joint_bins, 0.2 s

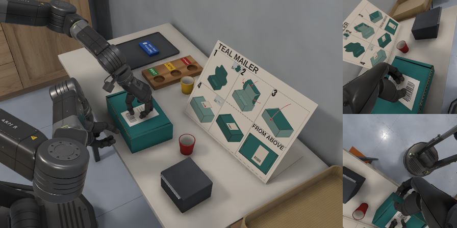R joints 83 53 -105 136 54 -75 -100, 367 -180 150, 81 14 -57, -57 -9 -82, 16, tips 15 32 125, 24 62 126, 6 62 125, -10 40 66, -22 39 60. L joints 66 14 -84 87 46 -68 48, 479 -50 91, -13 7 -99, -87 47 15, 18, tips 15 -30 125, 24 -63 125, 6 -63 125, -10 -40 66, -21 -39 60. Torso joints 345. Base. Camera 266 -939 974, 25 67 -70, 94 -34 1

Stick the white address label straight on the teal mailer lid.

128 128 128 128 128 128 128 42 128 128 128 128 128 128 128 128 128 128 128 128 128 128 128 128 128 128 128 128 128 128 50 128 128 128 128 128 128 128 128 128 128 128 128 128 128 128 128 128 128 128
